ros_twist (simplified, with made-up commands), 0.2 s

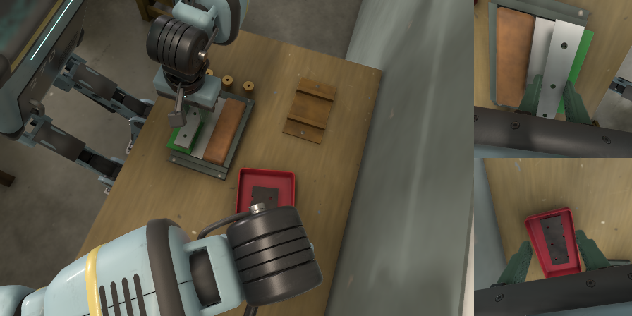R 622 -252 159, 0 0 -100, -97 -24 0, 63. L 407 -8 67, -1 0 -100, -100 -1 1, 30. Base. Camera 597 -279 663, -12 32 -94, 94 33 0

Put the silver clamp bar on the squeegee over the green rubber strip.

right_twist: {linear: {x: 0.000, y: 0.000, z: 0.000}, angular: {x: 0.00, y: 0.00, z: 0.00}}
right_gripper: {position: 0.063}
left_twist: {linear: {x: -0.005, y: 0.000, z: -0.009}, angular: {x: 0.00, y: 0.00, z: 0.00}}
left_gripper: {position: 0.001}
cmd_vel: {linear: {x: 0.000, y: 0.000}, angular: {z: 0.00}}
